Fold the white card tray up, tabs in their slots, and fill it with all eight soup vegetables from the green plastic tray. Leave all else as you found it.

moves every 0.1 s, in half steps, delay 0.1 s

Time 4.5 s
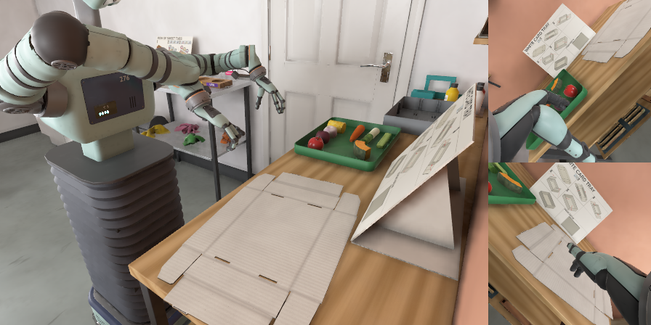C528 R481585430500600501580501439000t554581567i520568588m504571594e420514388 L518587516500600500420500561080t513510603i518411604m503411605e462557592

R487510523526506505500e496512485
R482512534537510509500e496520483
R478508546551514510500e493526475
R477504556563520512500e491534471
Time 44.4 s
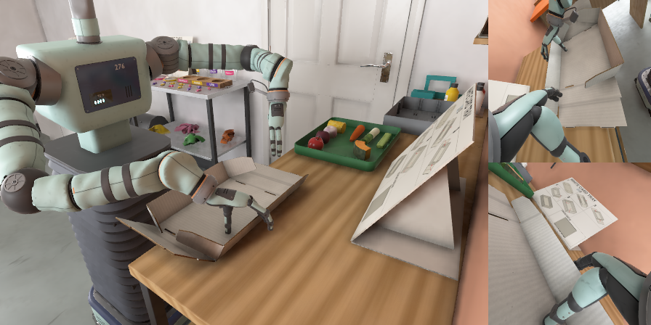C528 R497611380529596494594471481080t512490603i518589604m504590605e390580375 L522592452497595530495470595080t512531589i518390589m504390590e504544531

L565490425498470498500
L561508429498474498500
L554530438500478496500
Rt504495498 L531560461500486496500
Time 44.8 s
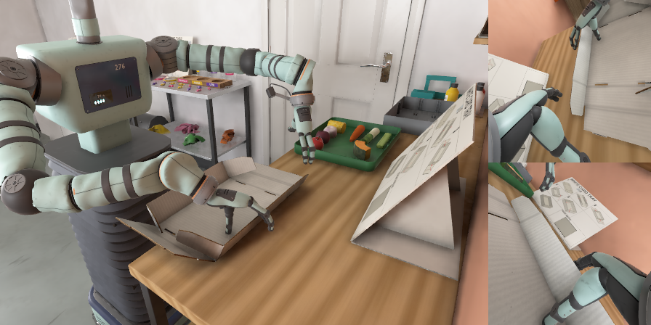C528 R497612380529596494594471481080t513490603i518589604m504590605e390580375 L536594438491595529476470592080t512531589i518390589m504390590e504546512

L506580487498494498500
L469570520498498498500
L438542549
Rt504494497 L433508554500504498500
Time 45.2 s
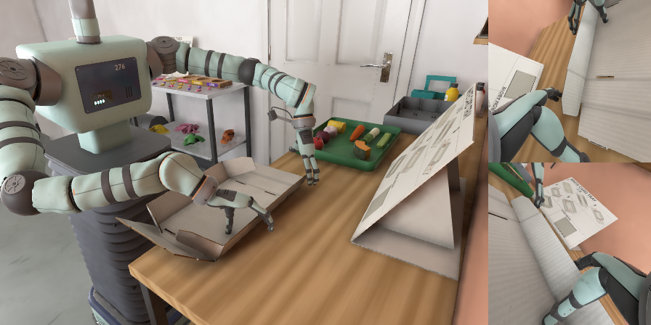C528 R497612380529596494594471481080t513489603i518589604m504590605e390580375 L531609441492596528473471592080t512531589i518390589m504390590e503553518

L442486543500510500500
L445478526500520502500i500500501
Rt502499499 L442476509502528502500
Rt502499499 L441480487502532500500i500501501
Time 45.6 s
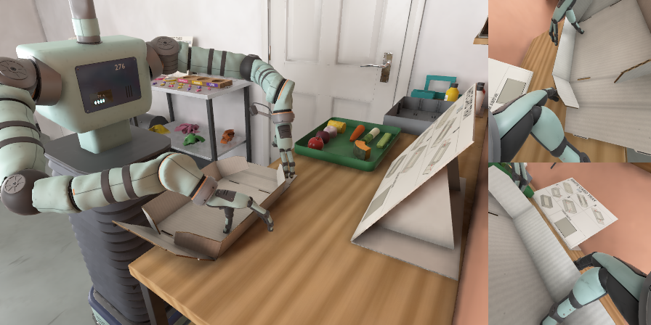C528 R497612380529595494594470481080t515485600i518589604m504590605e389581375 L519605447496596528486471595080t512531589i517389589m504390590e504551528

L444484465500530500500
L452492448500518502500
Rt500499500 L459498439i501500500
L473504442502502500500
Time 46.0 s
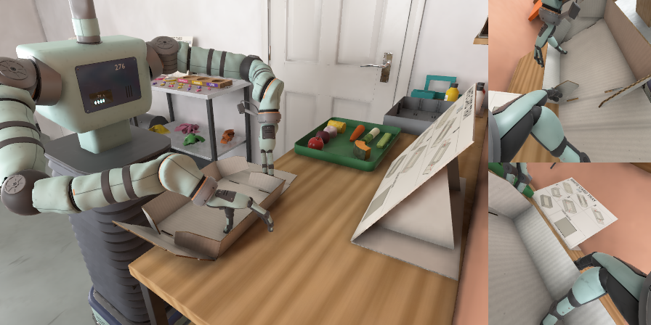C528 R497612380529595494594470481080t515486600i518589604m504590605e389581375 L509603437500596529499471596080t512531589i518391590m503390591e504552519

Rt499499500 L487506454m500499500
L495502473
Rt498499500 L500498498498500500500
L513492542m500499500
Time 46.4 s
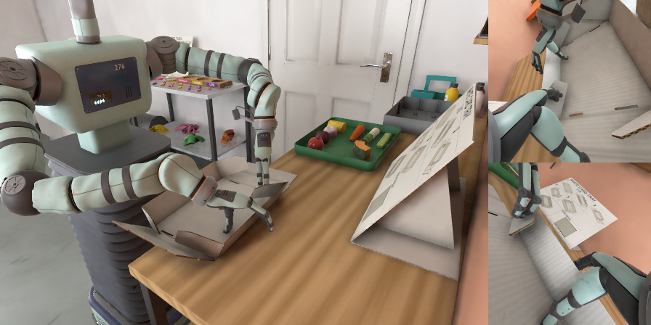C528 R497612380529595494594470481080t515485600i518589604m504590605e389581375 L507604431500596529500471596080t512531589i518391590m504390591e503553514

L523488573
Rt497499499 L516490554
L504496519
hold
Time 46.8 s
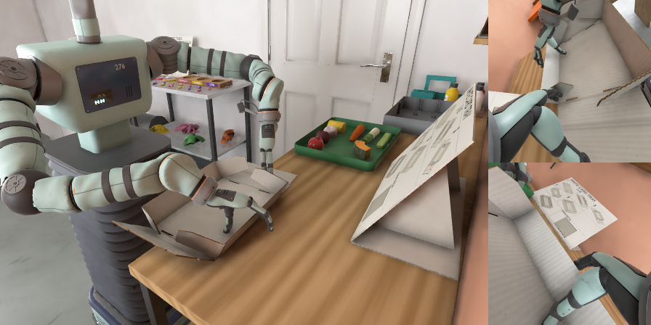C528 R497612380529595494593470481080t513485600i518589604m504590605e389581375 L511603442500596528500472596080t512531589i518391590m504389591e504551524

L498498498m500501500
Rt498500500
hold
hold
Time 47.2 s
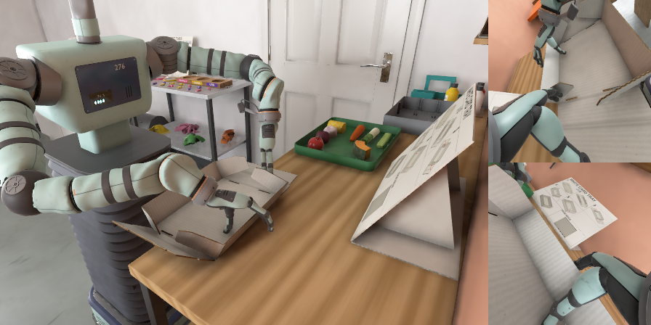C528 R497612380529595494593470481080t513486600i518589604m504590605e389581375 L511603442500596529500471596080t512531589i518391590m504390591e504551524

Rt497499500
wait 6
Rt497500499
hold
hold
hold
hold
hold
Rt496499500
hold
hold
L500496504
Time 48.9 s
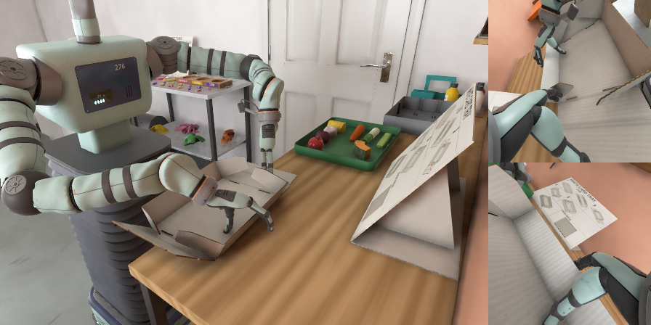C528 R497612380530595494593470481080t513486600i518589604m504590605e389581375 L511603442500596529500471596080t512531589i518391590m504390591e504551524

L504488531492506501500t500494505i500506505m500506505
L509480561484512500500t500490509i500511509m500511509
L507478577480514502500t500489509i500512509m500512509
L501484579477514503500i500513508m500512508
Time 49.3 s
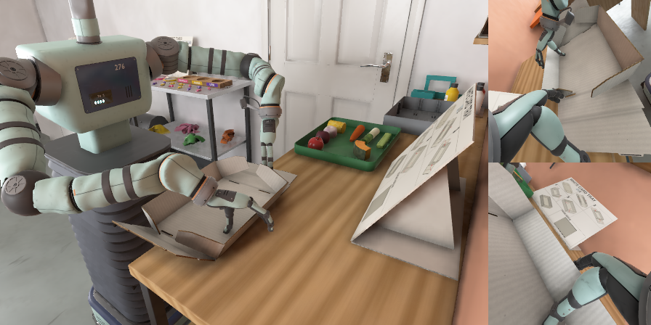C528 R497612380529595494593470481080t513485600i518589604m504590605e389581375 L512600451501598521506479598080t512524596i518398596m504397597e502550539

L493494574475514503500t500495502i500514507m500513506
L487504571475512503500t500496502i500512505m500512504
L482510568475510505500t500495503i500511503m500512502
L478514566475510505500t500493503i500508501m500509501
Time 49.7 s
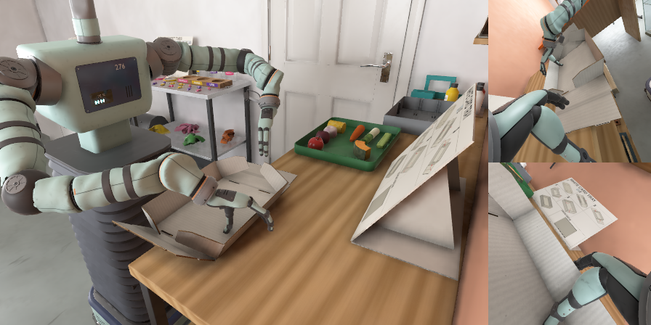C528 R497612380529595494593470481080t512485600i518589604m504590605e389581375 L511600467500600501515498599080t512517600i518413605m504412605e494549561

L478518562475510505500t500492503i500510500m500512500
L479520560475508507500t500489502i500512500m500513500
L480526552475508507500t500490502i500506500m500507500
L481536542475506505500t500491501i500505500m500505500
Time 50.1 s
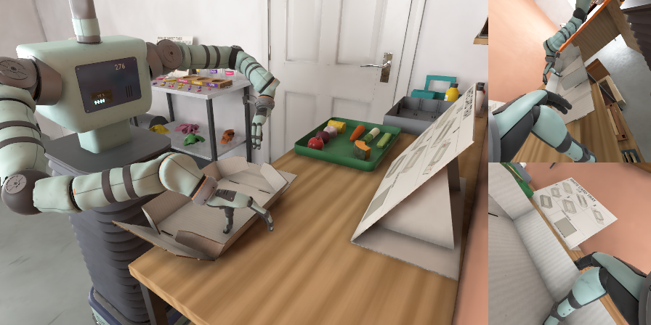C528 R497612380529595494593470481080t512485600i518589604m504590605e389581375 L506605481496598482521519596066t512506604i518427605m504427605e484549575

L486550531475504505500t500489500i500503500e463554526
L488560517475504505500t500497500m500501500
L492568503475502505500t501489501i500509500m500505500
L495572495473502507500t500497500i500501500m500501500
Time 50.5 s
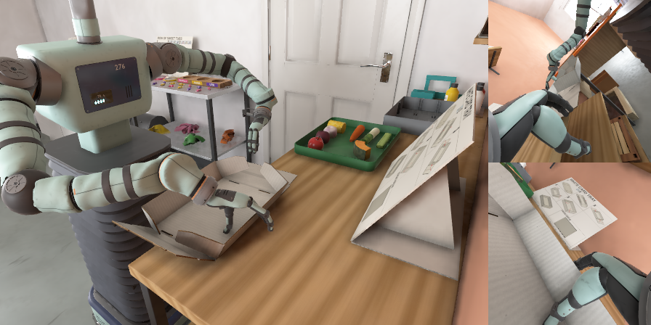C528 R497612380529595494593470481080t512486600i518589604m504590605e389581375 L503616486491592463523538589054t512497605i518430605m504429605e475565578

L495576493473500507500t500496500i500498500e453610472
L493574489477500505500t500501499i500497500m500499500e450608460
Rt497500500 L493556471488500503500t500499500i500498500e467582454
L494534451
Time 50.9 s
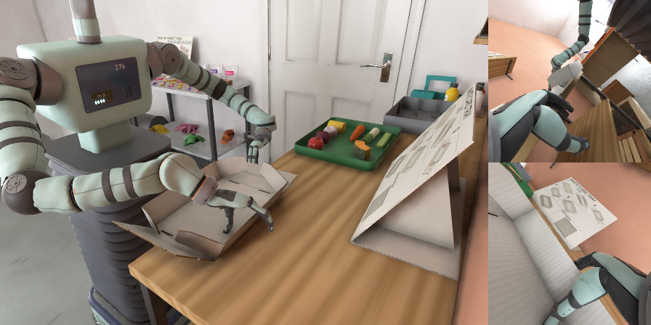C528 R497612380529595494593470481080t512485600i518589604m504590605e389581375 L502633483486583446521556580049t513493605i518431605m504431605e466587570

L492510435
L488492430t500499500
L491472455500500500500
Rt497500500 L496454485
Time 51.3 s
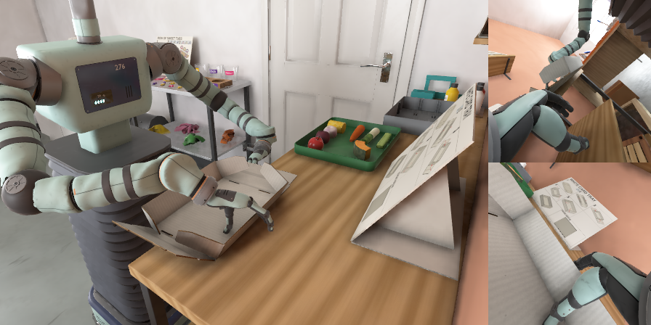C528 R497612380529595494593470481080t512485600i518589604m504590605e390581375 L501634470486583446521556580048t513491605i518430605m504431605e469590564

L497440496
L495430491
L496428479m499499500
R495510495498498498500 L500430468e534466498
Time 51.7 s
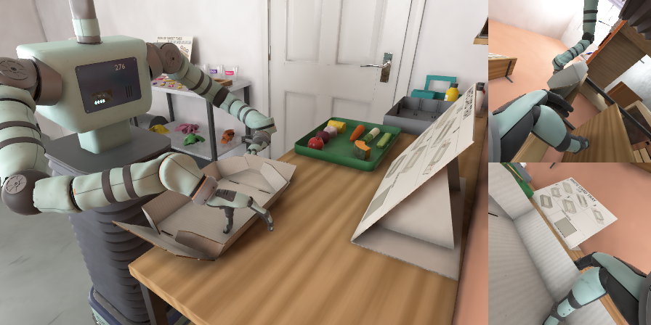C528 R497612380529595494593470481080t512485600i518589604m504590605e389581375 L500621468486583446521556580047t513491605i518430605m504431605e472584567

R496510500498486498500 L507432463504506498500
R495510505500472498500 L513430461511512495500
R495510509500468496500t498499499 L513424457519516494500m500498500
R493510509498468496500 L512422453523516493500
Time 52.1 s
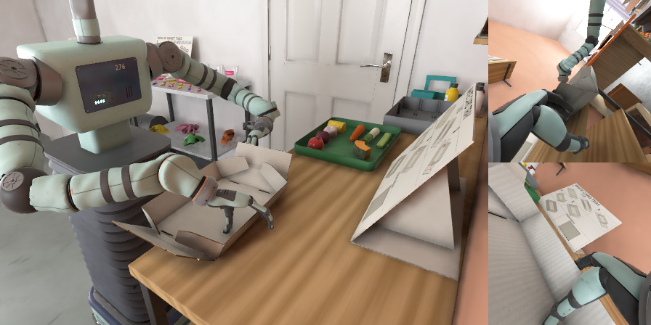C528 R497612382529596498595471493080t512486600i518589604m504590605e389577372 L502607461485586452527551582047t513491605i518430605m503431605e485573561

R491510509500466496500 L508436447525516491500m500498500
R491510509500466496500t499494500i500498501m500499500 L499452437525514489500
R491510509500466496500t500492497i500489503m500494501 L487460424521508490500m500498501
R489512511500466498500t500504501i500482504m500490501 L480466417515502492500
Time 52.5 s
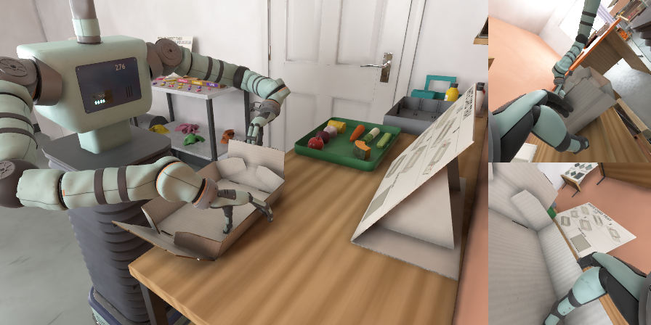C528 R497612385529595505594470516080t513486602i517589604m504589605e390569368 L504595449487595470539533586048t513491605i518430605m503431605e497562546

R487516508500466498500t500504500i500486503m500493501 L476480433500500498500m501497500
R489516511500468496500t500501500i501490501m500488499 L475498453487500507500
R493516509501480494500t499502501i501493499m500493499 L478516467481500510500
Rt498500500i501497498m500496499 L481528474479498510500m500498500
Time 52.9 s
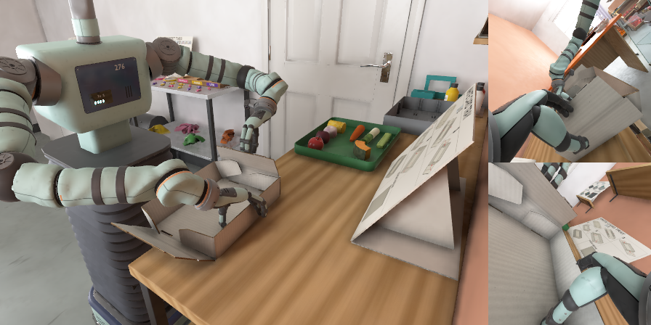C528 R495611387527596512589471536076t514487601i516574607m504576606e392568368 L499592436485594469539534585047t513491605i518433605m504430605e498566538

R494516503498496496500m500501500 L483536478481498508500i500496500m500499500
Rt499498499i501503499 L488540482485500504500m499501500
Rt499497499i502503500m500502500 L491540489i500496501
Rt499496498i502503500 L493536491498500500500i500496501m500502500
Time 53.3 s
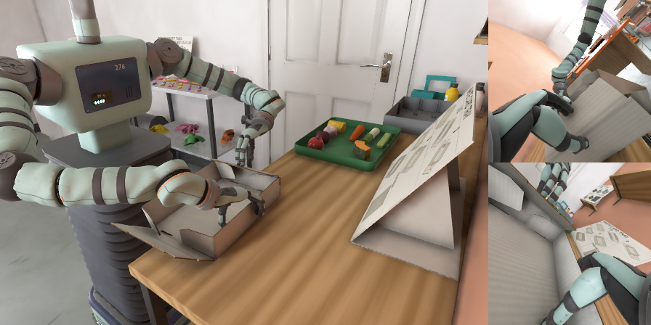C528 R495612388526596511588472537076t513486601i516573605m504576605e392568368 L496600432481588457537547580048t513491605i518431605m503429605e494576536

L497532496502500500500
Rt500497499i501502500 L498528498504500498500
Rm500501500 L498520498
R496514500503500494500e496510503 Li500501500m500502501
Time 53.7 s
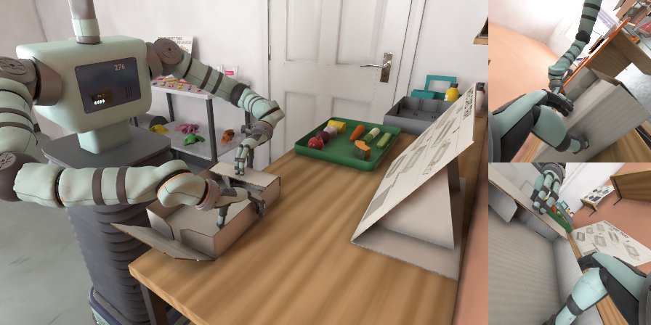C528 R495612387526596511588471538080t512482599i517576605m504577605e392568368 L495605431481588457537547580050t513491605i518428606m504429604e492578536

R498514496503514494500 L498498500i500502500m500502501
R499514490500528496500 L498486500i500502499
R497514488501534494500t501502501i500499500m500499500 L500478500m500504501
R497506490501532492500i500501500m500504500 L500480502
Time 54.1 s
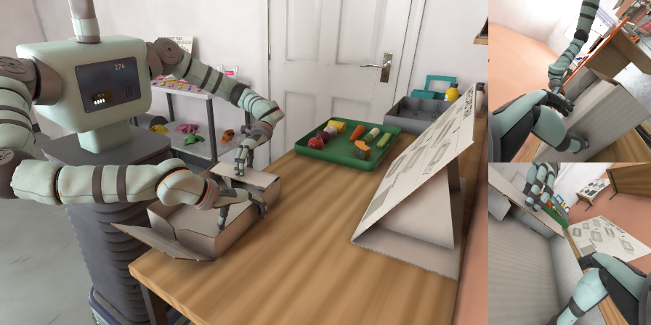C528 R496612386527596507593472525080t511480598i518577605m504577605e391565367 L495603431481589458537546580048t513491605i518430605m504430605e493577536

R497468494503520492500t503512506i500512499m500513500 L498498500m500502500
R494426497t503506504i500501501m500497500 L496518498
R481404492500496496500t501507504i500491500m500489500 L498526500
R462408483500488500500t500508503i500488500m500489500 L498524504
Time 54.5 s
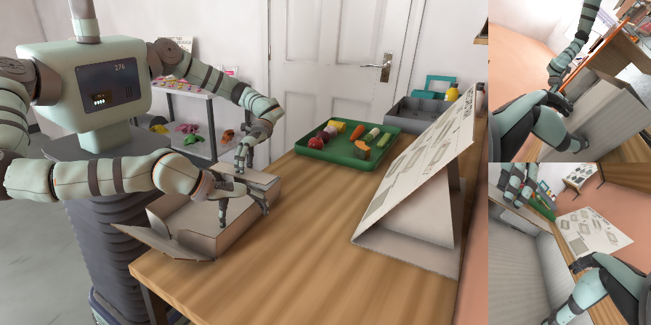C528 R495602384530595504594470514080t513487602i518582606m504581606e387561363 L495604430481589458537546580048t513491605i518430605m504430605e493578536

R439432473500478504500t499513502i500492499 L498510504
R420458460497470506500t499513501i500498500m500496500 L498492502
R409472455499468506500t500512500i500498500 L500480502
R405476454499466506500t500510500 L500478502m500503500
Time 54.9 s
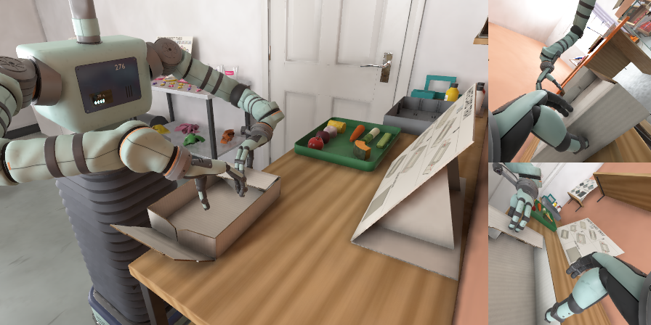C528 R481590377526596507591473530057t513501605i517571606m504571606e374552356 L495604430481589458537546580048t513491605i518430605m503430605e493577536

R407476457497466506500t500505500i500494499m500497499 L498498502
R409478457499466506500t500501500i500499500m500500499 L498522502
R409482453499468506500t500502500i500499500m500499500 L500532504m500501500
R412484447500470504500i500502500m500501500 L502532504
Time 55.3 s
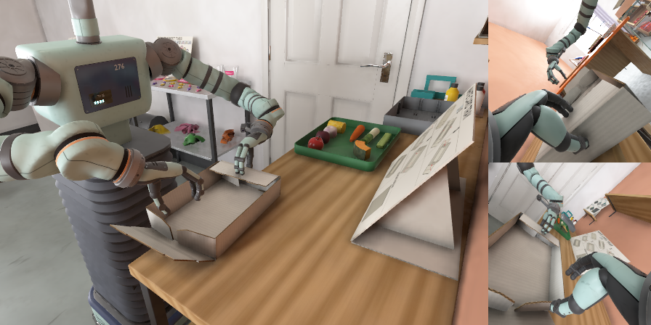C528 R461585367520597512582476552048t513507605i517568605m504569605e360549354 L495605430481589458537546580048t513491605i518430605m503430605e492579536

R419492438500474502500 L502522504
R426502431502478502500
R434520430502482500500 Li500501501m500505500
R443540435502486498500
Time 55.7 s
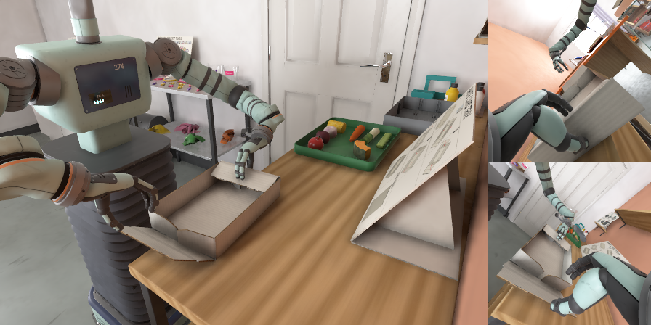C528 R443585353517597515572477566047t513509605i517569605m504570605e353550354 L495607431481588457537547580050t513491605i518429605m503428605e491580536

R465568458502490500500e505544509 Lm500506500
R484582482 Li500502500e506494499
R495556495 Lm500507500
R500518500500500500500 Li500502500
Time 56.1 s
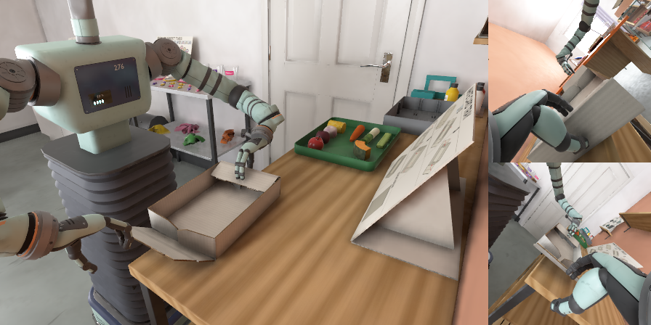C528 R437600345517597518568476569047t513509605i517569605m504570605e354558356 L495607431481588457537547580049t513491605i518430606m503428605e492579536

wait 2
Li500502500m500507501
Lm500508501
R502496502 Lm500508500
R504496502
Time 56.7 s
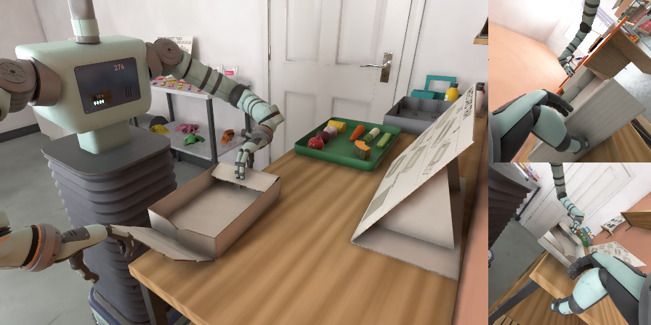C528 R437600345517597518568475569047t513509605i517569605m504570605e354558356 L495607431481588457537547580049t513491605i518430605m503429606e492579536

hold
R502498502 Lm500508500
hold
hold
L500494502
